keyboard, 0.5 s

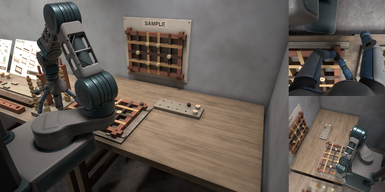R -438 546 887, 0 100 0, -30 0 96, 13, tips 0 -16 157, 98 0 155, 0 16 156, -98 0 156. Base. Camera 1410, -1 48 87, 100 3 0

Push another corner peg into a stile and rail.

> f12 x13
